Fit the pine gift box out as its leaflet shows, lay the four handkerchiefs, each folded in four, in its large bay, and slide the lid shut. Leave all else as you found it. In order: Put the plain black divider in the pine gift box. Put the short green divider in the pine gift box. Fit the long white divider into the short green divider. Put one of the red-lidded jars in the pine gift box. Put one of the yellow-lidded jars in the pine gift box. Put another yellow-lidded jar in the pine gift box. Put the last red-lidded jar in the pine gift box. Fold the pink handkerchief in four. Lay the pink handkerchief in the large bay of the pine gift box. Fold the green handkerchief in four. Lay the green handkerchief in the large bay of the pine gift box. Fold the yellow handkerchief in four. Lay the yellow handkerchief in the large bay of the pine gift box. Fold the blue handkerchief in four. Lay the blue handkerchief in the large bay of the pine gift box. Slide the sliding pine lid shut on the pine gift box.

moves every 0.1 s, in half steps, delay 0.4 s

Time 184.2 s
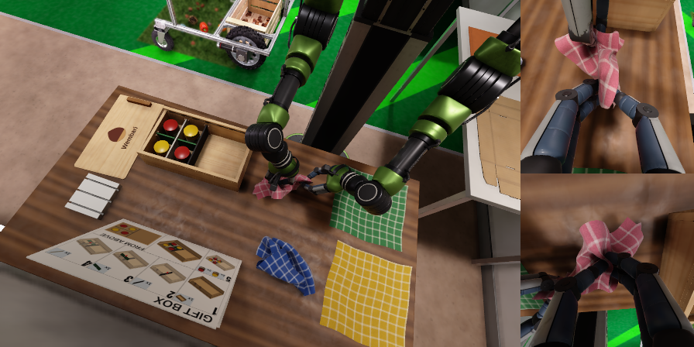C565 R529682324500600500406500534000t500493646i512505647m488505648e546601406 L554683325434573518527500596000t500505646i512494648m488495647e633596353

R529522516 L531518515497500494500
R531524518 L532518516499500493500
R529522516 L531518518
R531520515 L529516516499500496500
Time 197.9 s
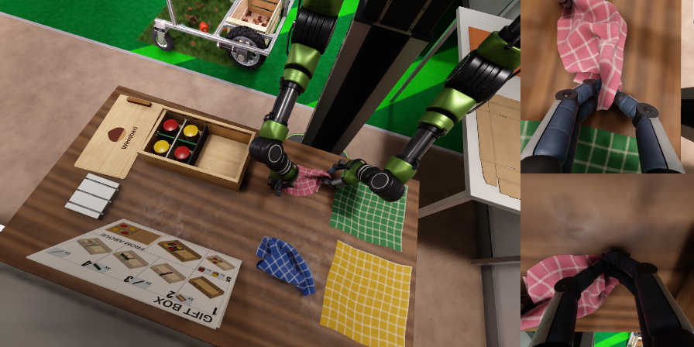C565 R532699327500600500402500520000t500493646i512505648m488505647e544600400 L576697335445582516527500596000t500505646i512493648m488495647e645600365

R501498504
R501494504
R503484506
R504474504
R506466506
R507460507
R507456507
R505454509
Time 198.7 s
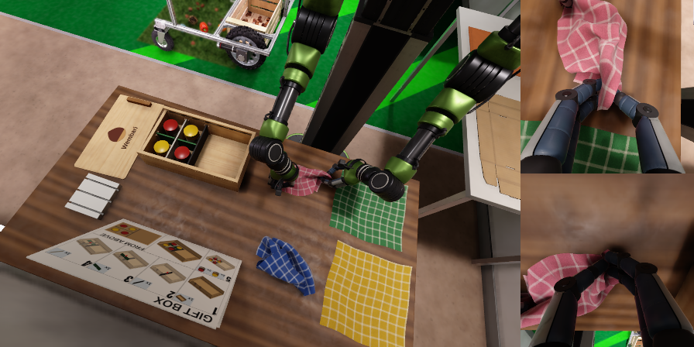C565 R532698327500600500402500520000t500493646i512505648m488505647e544600401 L576697335445582516527500596000t500505646i512493648m488495647e645600365

R505454509
R507454507
R507458504
R507458502
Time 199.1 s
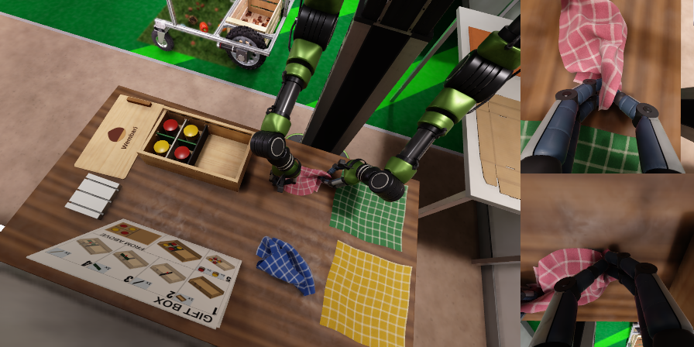C565 R533692328500600500402500521000t500493646i512505648m488505647e546601405 L576697335445582516527500596000t500505646i512493648m488495647e645600365

R506460500
R506462500
R504470493
R503480486
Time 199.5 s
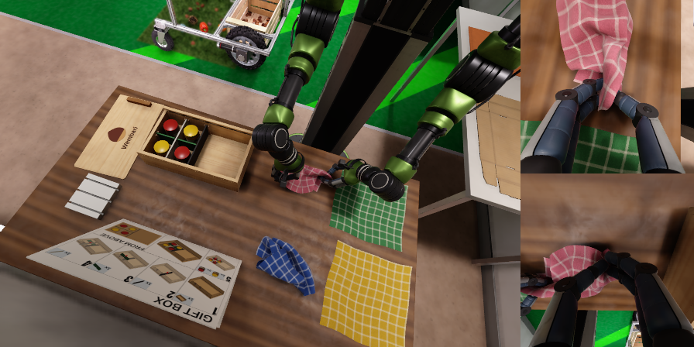C565 R534685329500600500402500521000t500493646i512505648m488505647e548601409 L576697335445582516527500596000t500505646i512493648m488495647e645600365

R499498479
R496512476
R494524476
R494526476
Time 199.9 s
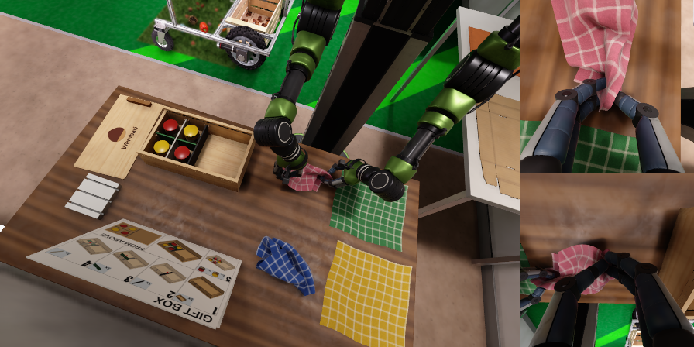C565 R535678329500600500402500520000t500493646i512505648m488505647e548601410 L576697335445582516527500596000t500505646i512493648m488495647e644600365

R496528476
R498528474
R501528477
R502528476
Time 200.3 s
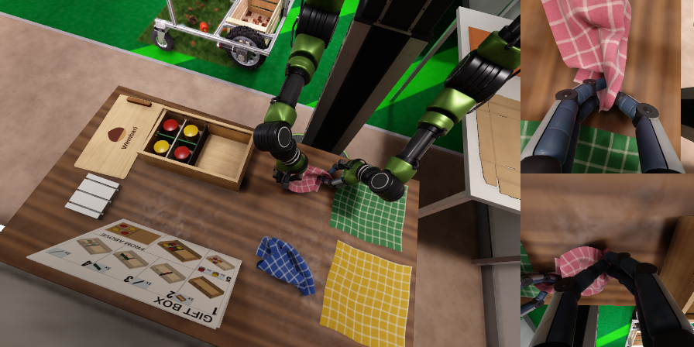C565 R534679325500600500402500520000t500493646i512505648m488505647e547601406 L576697335445582516527500596000t500505646i512493648m488495647e644600365

R503528477
R503528475
R503530477
R503530477
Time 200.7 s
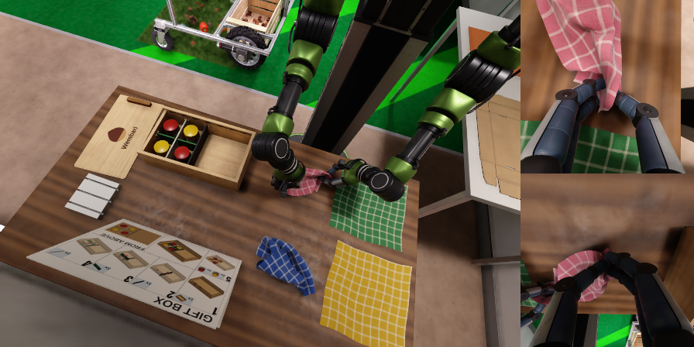C565 R533684320500600500402500520000t500493646i512505648m488505647e545600400 L576697335445582516527500596000t500505646i512493648m488495647e645600365

R503530477
R503528477
R503526480
R503522483
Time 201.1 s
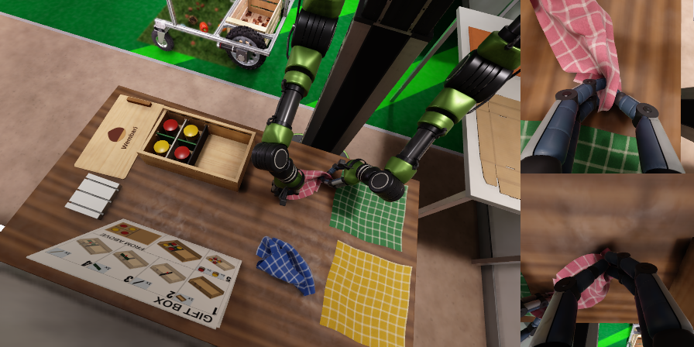C565 R534690316500600500402500520000t500493646i512505648m488505647e543599394 L576697335445582516527500596000t500505646i512493648m488495647e645600365

R503516486
R503510492
R502504496
hold
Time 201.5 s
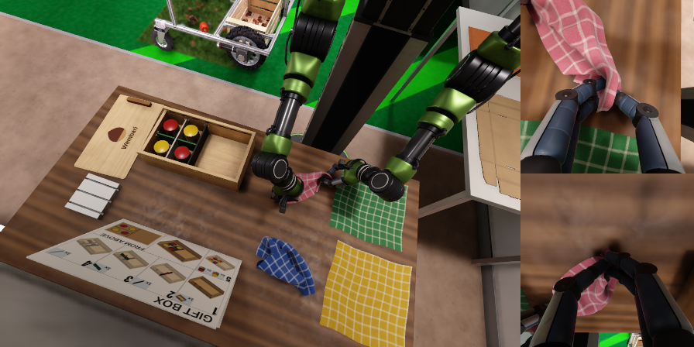C565 R534695312500600500402500521000t500493646i512505648m488505647e541597388 L576697335445582516527500596000t500505646i512493648m488495647e645600365

hold
hold
hold
R501494501 L501496501
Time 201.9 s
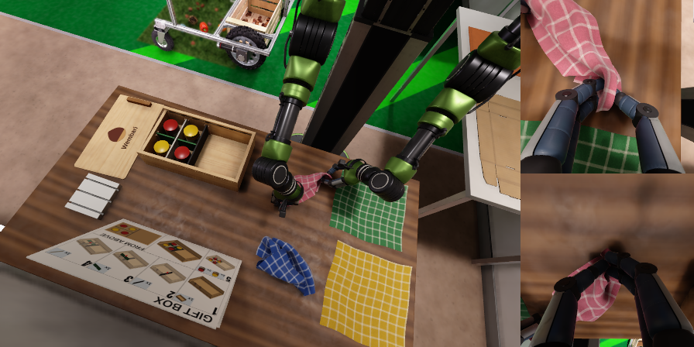C565 R534697310500600500402500520000t500493646i512505648m488505647e540595384 L576697335445582516527500596000t500505646i512493648m488495647e645600365

R501490504 L501490501499498501500
R503482509 L501482504497496500500
R501472513 L501472507496494501500
R502462517 L501462510494492500500
R501456518 L501456513493490501500
R501452521 L500452511493490501500
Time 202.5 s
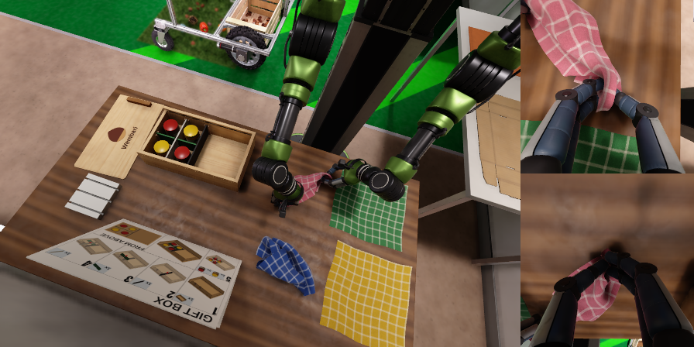C565 R534697310500600500402500521000t500493646i512505648m488505647e540595384 L576696335445582515527500596000t500505646i512493648m488495647e645600366

R501452521 L500450511491490503500
R501450521 L498450510491490503500
R501452521 L500450511493488501500
R500452520 L501452513493488501500
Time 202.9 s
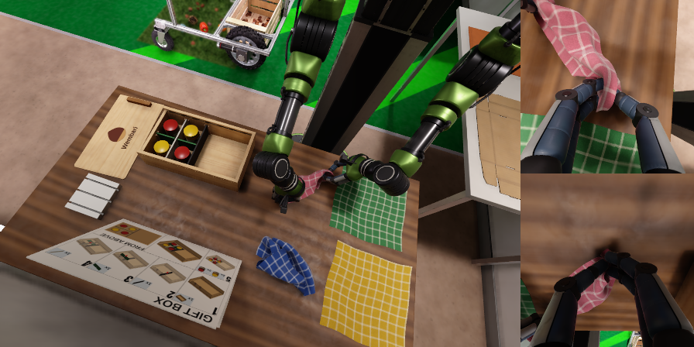C565 R535691312500600500402500521000t500493646i512505648m488505647e542598390 L577691336444582511523503597000t500505646i512493648m488495647e650601372

R498452521 L501454513493486504500
R497452523 L502454514493486507500
R497452523 L502456514494486508500
R497452525 L502456517496486510500
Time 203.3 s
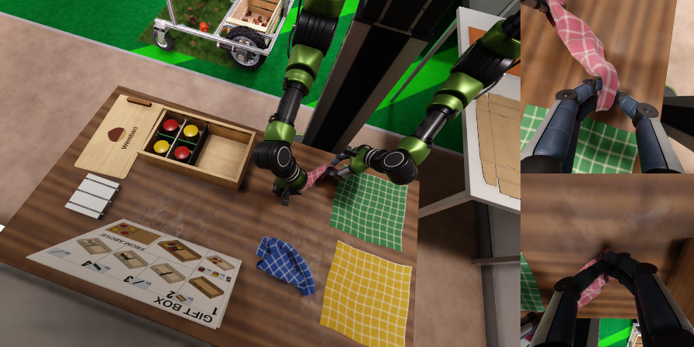C565 R535683315500600500402500520000t500493646i512505648m488505647e544599397 L576683338443582503517508598000t500505646i512493648m488495647e655601379

R497454525 L502456517496486510500
R495454524 L502456517494486508500
R495454524 L504458516494486508500
R495458521 L502460514494486508500
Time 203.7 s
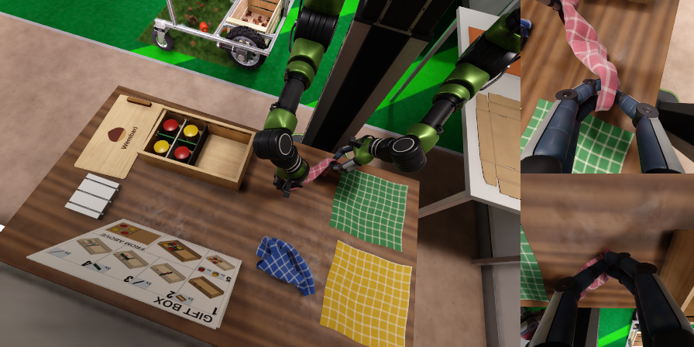C565 R534675319500600500402500521000t500493646i512505648m488505647e545600402 L576675339441581496509512599000t500505646i512493648m488495647e661601386

R497462520 L501466513496488510500
R498472516 L501474510496492507500
R498480510 L501482507498494504500
R498490507
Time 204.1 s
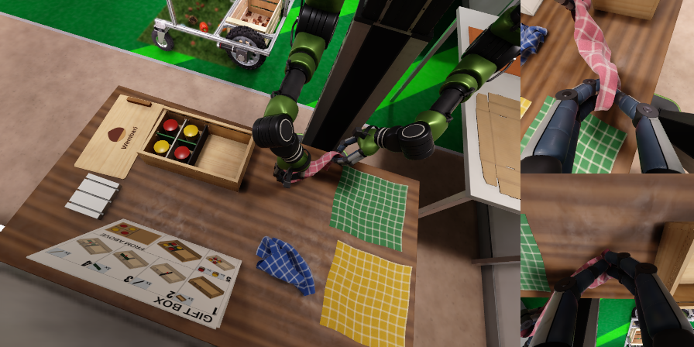C565 R533668322500600499402500520000t500493646i512505648m488505647e547601406 L577668342438578489500515599000t500505646i512493648m488495647e667599392

hold
hold
hold
hold
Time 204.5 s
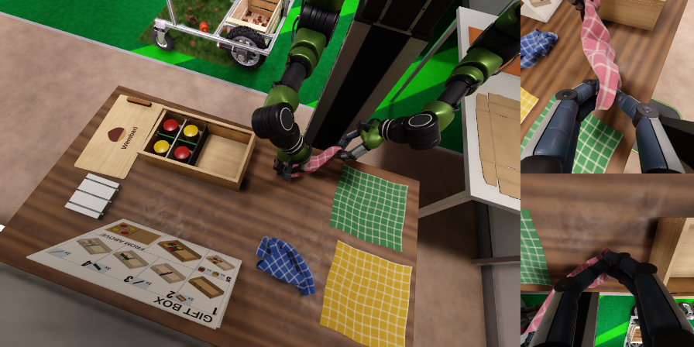C565 R533663325500600500402500520000t500493646i512505648m488505647e548601409 L577664343436575483494517598000t500505646i512493648m488495647e671598396

R503498503 L503496503
Rt500504497i500497497m500499498 L501492501
R501496501500498500500t500488499i500513499m500514500 L500484500501498501500
R501496501t500477500i500523499m500524500 L499476496504496504500
R503494500500496500500t500475501i500525500m500524501 L500470494507494504500
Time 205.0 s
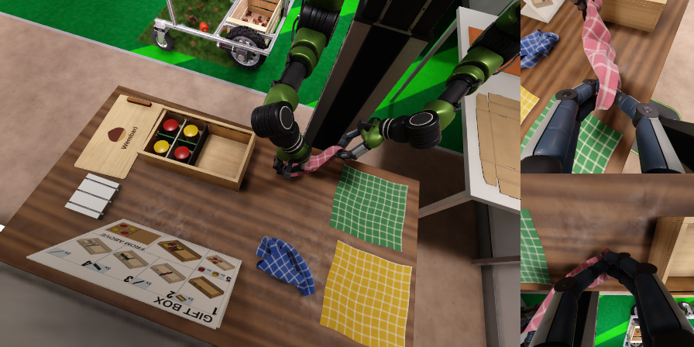C565 R532662325500600500402500520000t500493646i512505648m488505647e548601409 L577663343436575483493517598000t500505646i512493648m488495647e672598396

Rt500484500i500517500 L499466493507494504500
R501494501500496500500m500507500 L499464493507494504500
R503496503500496500500 L497460491507494504500
R501496504497494500500 L499456490510492504500
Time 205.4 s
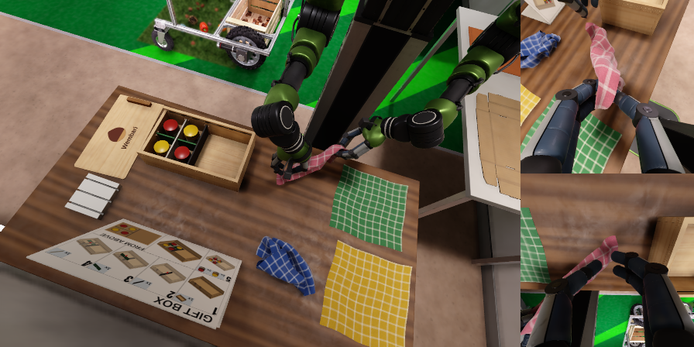C565 R533662325500600500402500520023t500479646i512519647m488520647e548601409 L577660343435574483492515598000t500505646i512493648m488495647e672598396

R501496504492488500500 L500450486511490506500
R498498507486480500500 L502440482514488509500
R498498510479474501500 L502430476518486510500
R497500511475470499500 L502426473520486512500
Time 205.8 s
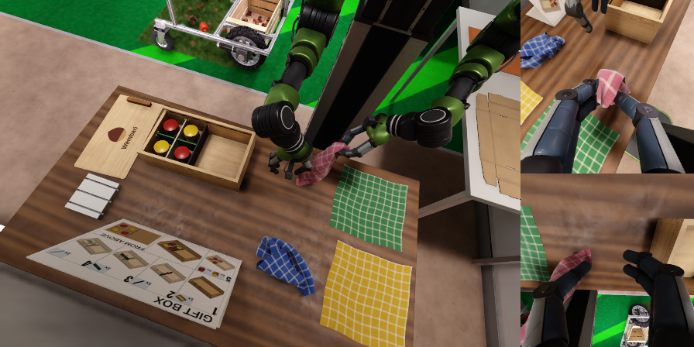C565 R533661325500600500402500517045t500468645i512531647m488530647e548601408 L576654341434573484488511599000t500505646i512493648m488495647e671598397

R497502511472468499500 L502422470521484513500
R495504513472468499500 L502424468521484513500
R498506513472466499500 L502424468521484510500
R497506514470466498500 L502428468520486509500
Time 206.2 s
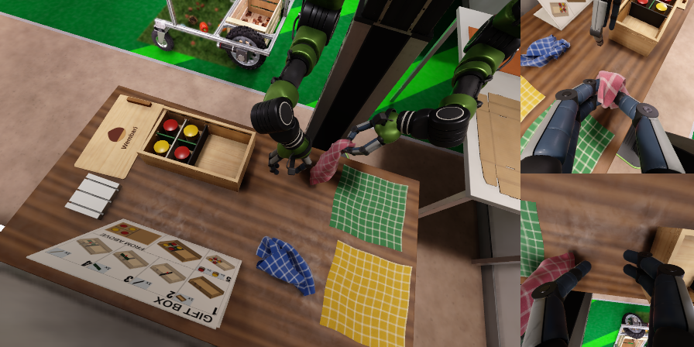C565 R533661326500600491400501506046t500468645i512531647m488531647e548601411 L576644338432572486481501598000t500505646i512493648m488495647e669598398

R498508516469466494500 L501432469518488508500
R498508516468466492500 L501436469517490509500
R500510517468466492500 L499436467517490509500
R500510517466466494500 L501436466515490507500
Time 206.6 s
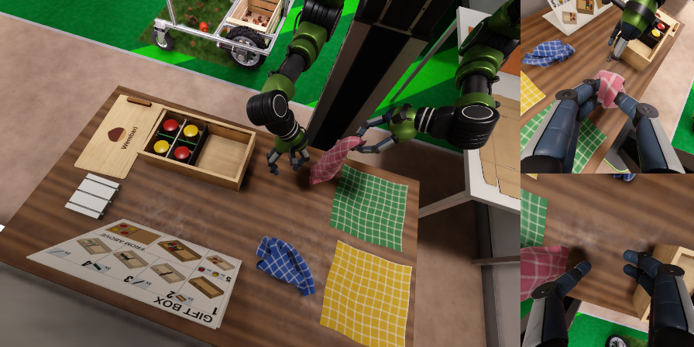C565 R532662327504597476401501487046t500468645i512531647m488531647e550601415 L576632332428569488472488595000t500505646i512493648m488495647e666599397

R500510517466468494500 L501438466517490506500
R498510516469470494500 L502442470515492507500
R500510514475472494500 L501448475514492506500
R500508511480478497500 L502460482510494504500
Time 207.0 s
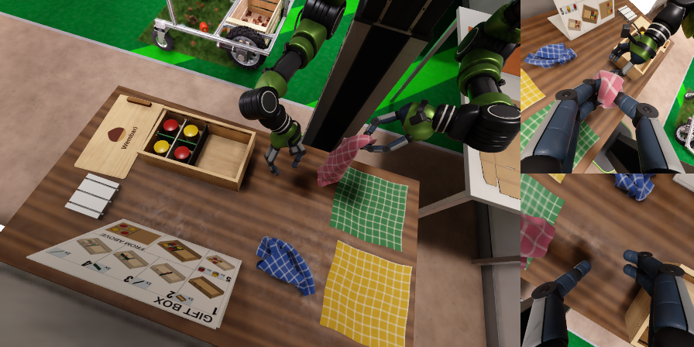C565 R532663329514590460405501468046t500468645i512531647m488531647e552601418 L576621327426566490467477592000t500505646i512493648m488496647e662600393

R501504507486486497500 L502474487
R501502507493492498500 L502486496504498502500
R501500504 L501492499
hold
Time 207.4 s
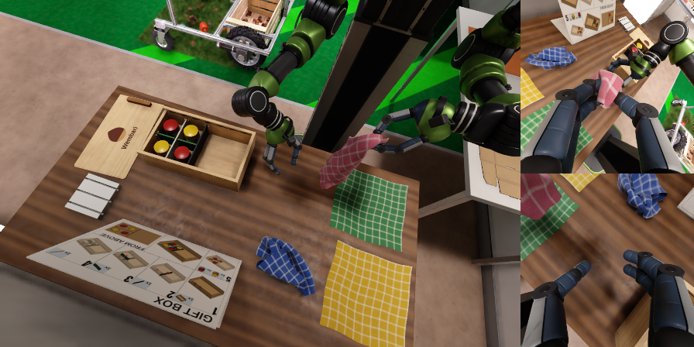C565 R532665331526582448412497452046t500468645i512531647m488531647e553601419 L576612321424565492464468587000t500505646i512493648m488496647e659601388

hold
hold
hold
hold
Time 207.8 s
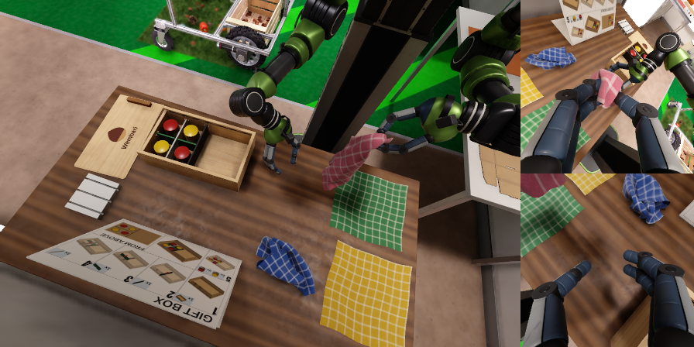C565 R532665332529579446415496448046t500468645i512531647m488531647e553601419 L576609320424564493463465586000t500505646i512493648m488496647e658601386

hold
hold
hold
hold
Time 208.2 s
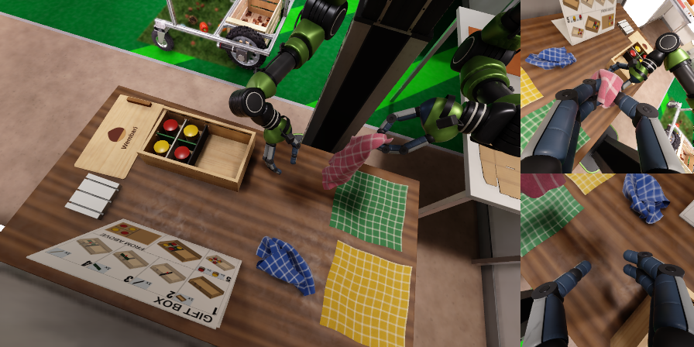C565 R532665332529579446415496448046t500468645i512531647m488531647e553601419 L576609320424564493463465586000t500505646i512493648m488496647e657601386

hold
hold
hold
hold
hold
